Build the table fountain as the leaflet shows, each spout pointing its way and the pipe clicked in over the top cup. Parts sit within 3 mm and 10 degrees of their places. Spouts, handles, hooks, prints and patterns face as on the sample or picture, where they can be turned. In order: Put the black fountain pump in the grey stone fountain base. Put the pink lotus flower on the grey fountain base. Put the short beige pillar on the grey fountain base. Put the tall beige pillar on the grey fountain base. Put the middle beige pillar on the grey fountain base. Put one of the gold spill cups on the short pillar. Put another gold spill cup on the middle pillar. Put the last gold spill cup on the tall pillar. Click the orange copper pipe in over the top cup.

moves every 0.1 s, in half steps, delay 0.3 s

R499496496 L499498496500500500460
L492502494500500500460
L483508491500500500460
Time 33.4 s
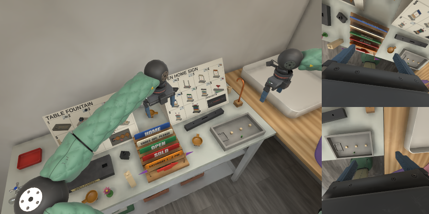C549 R624675410500600500587500549110e733597349 L487658380500600500587500549110e415619277

L462522484500502500461
L441538476500506500500
L420552470500508500500
L410560467502508499500e464544444
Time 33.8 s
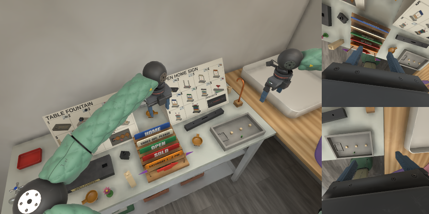C549 R624675410500600500587500549110e733597349 L485659380500600500587500549070e415620276

L408562465502510499500e469540445
L408560465500510500500
L408566465500510500500
L410566467500510500500
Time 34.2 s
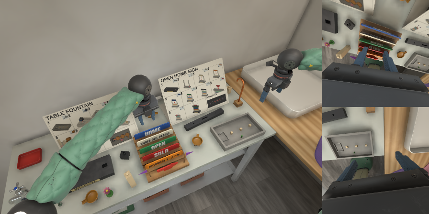C549 R624675410500600500587500549110e733597349 L469671374500600500589500545045e408627266

L415572467500510500500
L415578469501510502500e482540453
L427582472501510502500e487538464
L436584475500508500500e491536471
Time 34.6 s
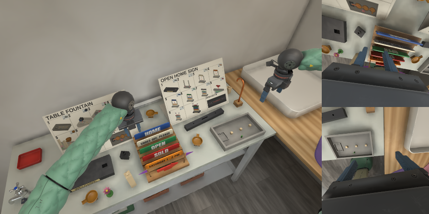C549 R624675410500600500587500549110e733597349 L450685368500600500593500538045e401636253

L451584482500506500500
R501496498 L467572487
L483554493
L492538494
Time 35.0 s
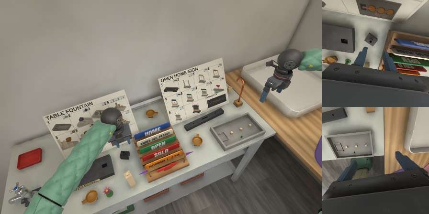C549 R624675410500600500587500549110e733597349 L436702363500600500595500532045e398643243

L499518496
hold
L499498498
L499498498
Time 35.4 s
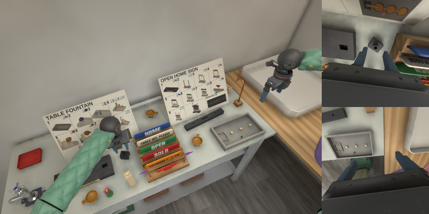C549 R624675410500600500587500549110e733598348 L432712362500600500595500531045e397649240

hold
hold
L499496496
L499494496
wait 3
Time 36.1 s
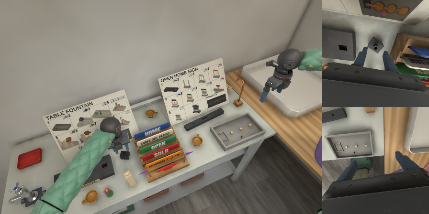C549 R624675410500600500587500549110e733598348 L432713362500600500595500531045e397649240

L499508496500502500500
L501518496
L501532498500502500500
L502536499
L500532500
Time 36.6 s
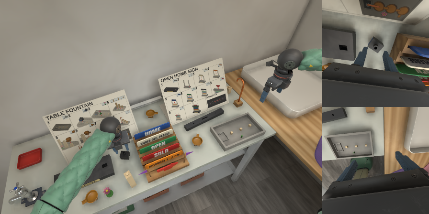C549 R624675410500600500587500549110e733598348 L432714362500600500595500531045e397649240

L499520498502500499460
L499510498502500499460
L501502498500500500460
hold
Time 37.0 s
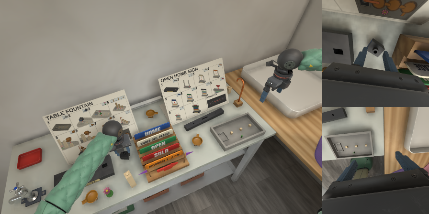C549 R624675410500600500587500549110e733598348 L433721362500600500595500530045e397652241

hold
hold
hold
hold
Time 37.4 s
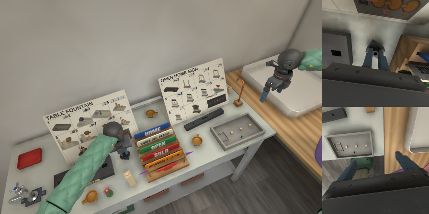C549 R624675410500600500587500549110e733598348 L433722362500600500595500530016e397653241

R499494504500504500460 L499486496
R498494513500510500460 L499468498
R496494520500518500460 L501436498502496499500
R496494520502526499467 L506412498502488499500e503468510
R496492520502534499500 L516394499502476499500e503460511
R498492520500538500500 L528392502501468498500e506460519
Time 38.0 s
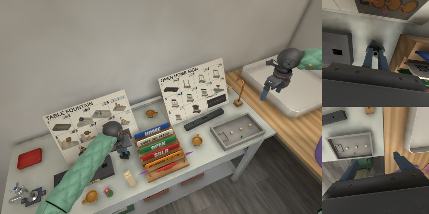C549 R624674411500600500589500547089e732597349 L433720362500600500595500530016e397652241

R498494520500540500500 L545400505503462497500e508466527
R496494522500540500500 L559414509503460497500e510470533
R496492522502538499500 L577432512502458499500e514470546
R496494520502538501500 L588450513502460499500e516474552
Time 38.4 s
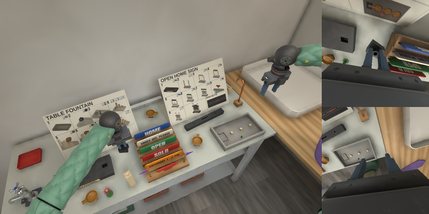C549 R623674416500600500596500529056e728591350 L435703362500600501591499541016e398644241

R496494520501538502500 L596468515504460499500e517484556
R496494520500540500500 L601482515504458499500e521484563
R496492520500540500500 L603496515504458499500
R496490520502538499500 L601502515504460499500
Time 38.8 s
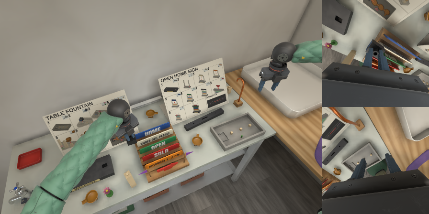C549 R622673421500600500600500502056e724587351 L448687365501600503576498565016e400637247

R495492518500538500500 L601508515504460499500
R496494520500540500500 L603510517504460499500
R496494520500538500500 L601510515504460499500e533492576
R496494520502538499500 L605508514504458499500e539490580
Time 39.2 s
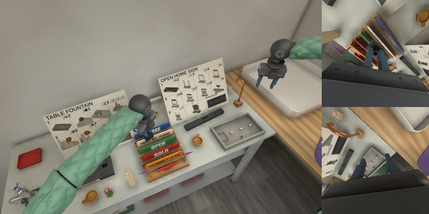C549 R621673426500600500596500474056e719583352 L469685368500600506554496584016e404634258

R496492520502540499500 L603506515504458501500e544488583
R497494518500540500500 L602510513504458501500e548492584
R496492520500540500500 L603510515504458501500
R496492520502538501500 L600510513504460501500
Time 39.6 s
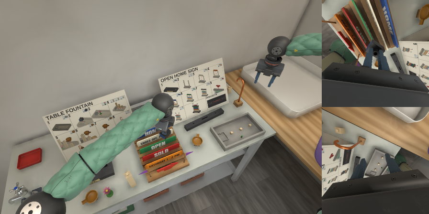C549 R620672431500600500584500446056e714577353 L493687372498600508524493597016e410632273

R494492521502538501500 L601508515502460501500
R496492520500538500500 L598508514502460501500
R496492520500540500500 L600508513502460501500
R495494518500540500500e453480518 L600508513505458503500e577492583
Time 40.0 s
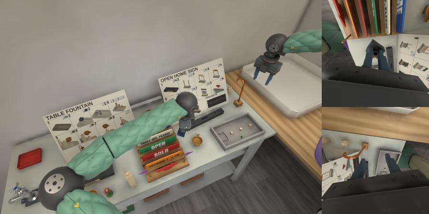C549 R620671436500600500565500424056e708573354 L514690376494599509495491599016e421629290

R496492520502540499500e463492522 L602510513503458503500e583492581
R495490518502538499500e482516531 L600514513502460501500e586498578
R496494520500538500500e485520532 L600524512502460501500
R496494522500538500500 L598530512503460503500
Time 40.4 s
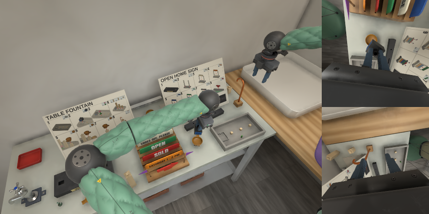C549 R619671441500600500541500409056e702569355 L535693379490599508467489594016e435627306

R493492519500538500500 L590542513503464503500
R493492517500536500500e477510526 L581552511502472501500
R494492516500532500500e491526532 L561560507500482500500
R498494520502526499500e489526533 L540560502
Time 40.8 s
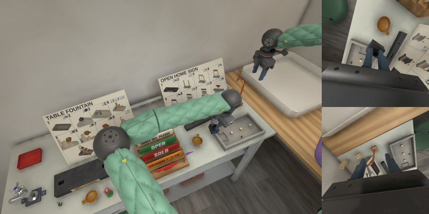C549 R618670446500600500515500401056e699569358 L556698383485599506442486580016e453626321

R494492529502518499500e474514531 L519544501
R491492532500510500500e464512534 L507528496502500499500
R492490530 L499510496
R494492521
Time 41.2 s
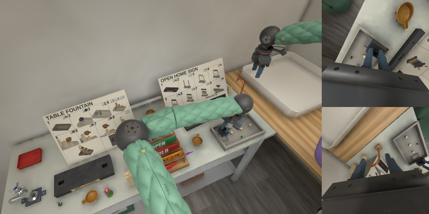C549 R617670450500600500491500400056e697571360 L569710385484599504431486571016e465633330

R499494511
hold
hold
hold
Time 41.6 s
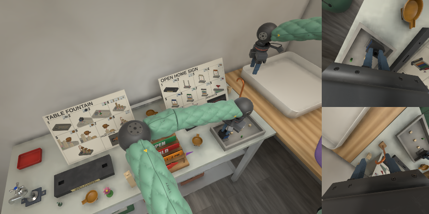C549 R616669456500600500487500401056e693571363 L570714385484599504431486571016e466635331

hold
hold
R498494494
R498492492 L498496499
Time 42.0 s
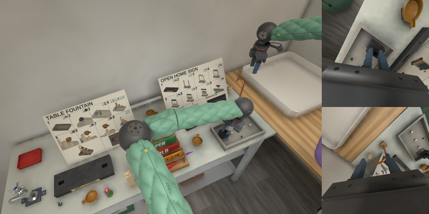C549 R616669457500600500487500401056e693571364 L570714385484599504431485571016e466635331

hold
hold
hold
hold
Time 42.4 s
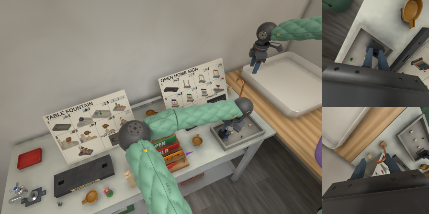C549 R616668457500600500487500401056e693571363 L569714385484599504431485571016e466635331

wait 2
L499508496
L499518496
L501516496
L505504496
L509498495
L508498493
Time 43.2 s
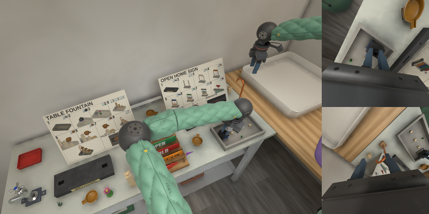C549 R616668457500600500487500401056e693571363 L569716385484599504431486571016e466636331

L505500494
L503504495
L499506496498500494500
L497508497496500487500
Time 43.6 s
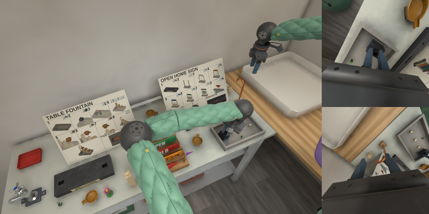C549 R616668457500600500487500401056e693571363 L571717385483599505431485571016e467636332

L493508498493502477500
L491508498492502473500
L493504498495502483500
L495500497498500492500
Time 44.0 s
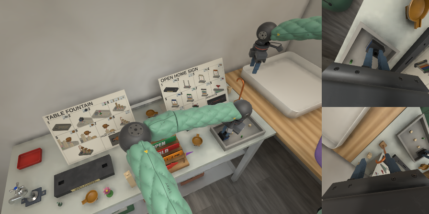C549 R616668457500600500487500401056e693571363 L570719385487599504430488571016e465639331

L499498498
hold
R498496499 L499498498501500502520
R490498503502504499500e482516524
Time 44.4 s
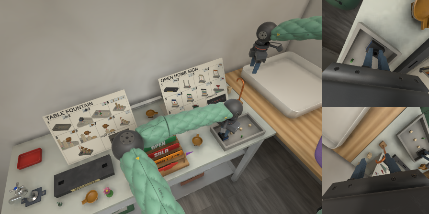C549 R616668457500600500487500401056e693571363 L569720385500600500430500572016e458645328

R486500508502508499500e480522531
R483504513499518498500e476528539
R481506514499528496500e466522540
R483508513498536494500e467528541
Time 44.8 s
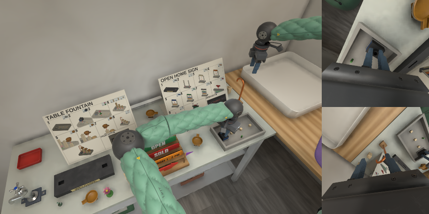C549 R615668457500600500486500401056e693571364 L569720385499600500430500572020e459645328

R483506512498538494500e468528539
R485506511498540494500e475538543 L501484496
R485506511498538494500e470532540 L501468496
R486510510499540496500 L494442494
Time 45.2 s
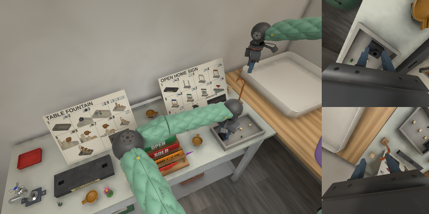C549 R612670461503600499469500405056e690574369 L569720385499600500430499572036e459645328

R484510509497540497500e459522536 L482424489499502498500
R484510509496538495500e465532538 L458416477500508500500
R484512509496538495500e462530539 L435422465500512500500
R486514508497540497500e462526534 L414438459500516500500
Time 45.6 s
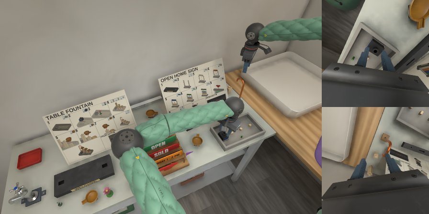C549 R609672464506600496447500415056e686578374 L569716385499600500430499572036e458642327

R485514507497540497500e471536536 L406454453499520498524
R488516508495540497500e471540536 L401468449500522500500
R488518508495540497500e464530534 L401476449500522500500
R490516507495540497500 L399482449498522501500
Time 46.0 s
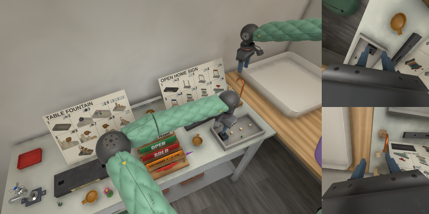C549 R606675466507599492425500433056e681581378 L559701380499600500434499576036e447634318

R489518505495540497500 L398486447498522501500
R489518503495538497500 L398488447500522500500e433508416
R489518503496538499500 L399490449500522500500
R489518503496538499500 L399490449500520500500
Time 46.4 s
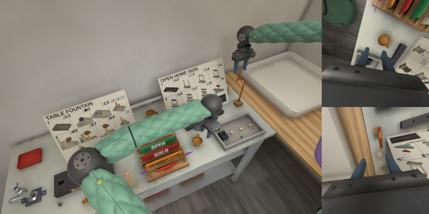C549 R604679468506599487409500458056e678585382 L539695371500600501447500585036e430633302

R491518505496540499500 L398488447498520501500
R490520503494540500500 L397488450499522502500e446512406
R492520502494540500500 L396490448501522502500e451512402
R492520502494540502500 L399490449500522500500e455512399
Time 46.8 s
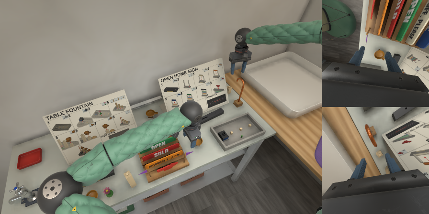C549 R601684470502598481401500488056e674587384 L516693359500600501463500593060e415634282

R492520500496540501500 L398488447500522500500e461514399
R492522500496540501500 L397488450500522500500e465516398
R492520500494538502500 L399488449500520500500e472514402
R492522502494538502500 L398490447498520501500
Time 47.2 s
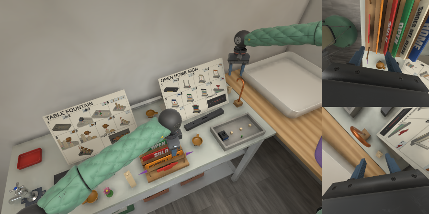C549 R599689471496597477401500516056e671588386 L495691349500600501478499597060e404636261

R492522502495538504500 L399490449499522502500
R492522502495540504500 L397490450501522502500
R494522502497540503500 L396488448500522500500
R496520501497540503500 L398490447500522500500e494512410
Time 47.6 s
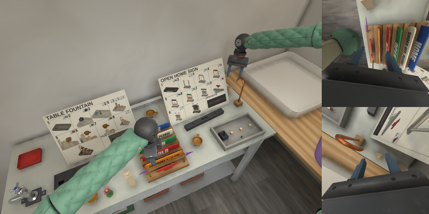C549 R598694472489596475408500540056e670591388 L476689341500600501491499600060e398638238

R496520499497538503500 L401494449500520500500e498508417
R496522499497532503500 L399500449500520500500
R496522501497526503500 L401510451498522501500
R499532502499518502500 L404528452499522502500
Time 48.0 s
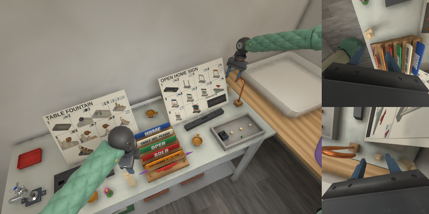C549 R596699473479595477425500567056e671592388 L453687329500600500509500600060e395641217

R498538501501510502500 L412544458501520502500
R498534499 L426564464500516500500
R499524498500502500500e487530519 L445576471500512500500
R502510499e488524516 L468574483
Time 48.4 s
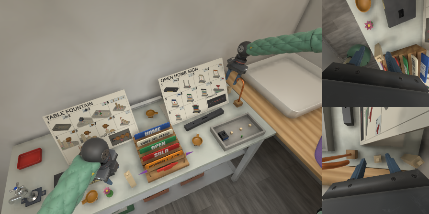C549 R595705473473594480440500580056e671594389 L432690319500600500524500597060e396645198

Re487518512 L484566490
L497542497
L501528496
L502510499
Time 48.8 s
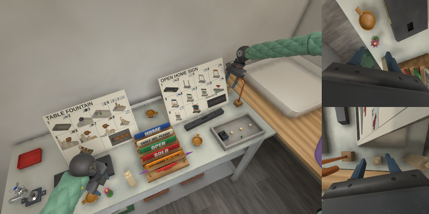C549 R595711473473594480442500581056e671597391 L419705314501600500532500595060e397650189

hold
hold
L501496498
hold
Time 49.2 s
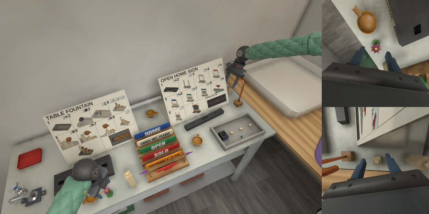C549 R595711474472594480441500581056e671597391 L419712313500600500532500595060e397652188

hold
R504498499 L504496499
R506498500 L506496500
L504496501500502500500
Le498494513
L501498498
hold
